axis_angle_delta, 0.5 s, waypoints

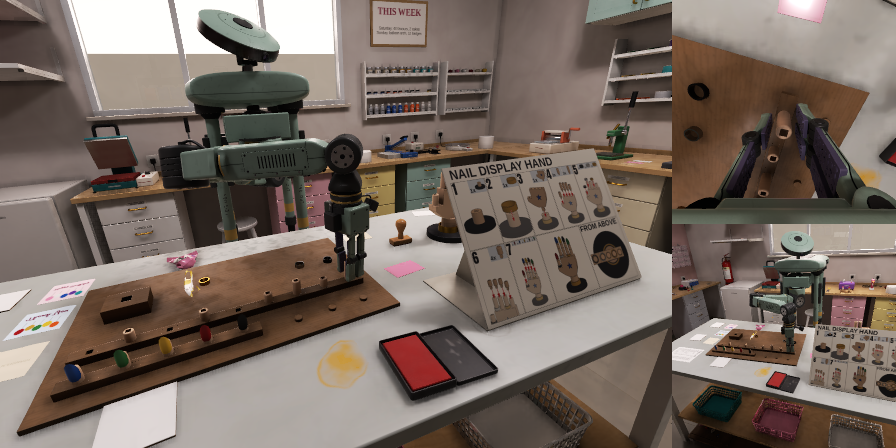R 708 94 56, -3 0 -100, 94 33 -3, 30. Base. Camera 1282 -126 378, -89 31 -34, 34 94 -6

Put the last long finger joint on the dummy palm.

position: 0.0 0.0 0.0; rotation: 0.19 -0.91 -0.38 0.1; gripper: 0.1
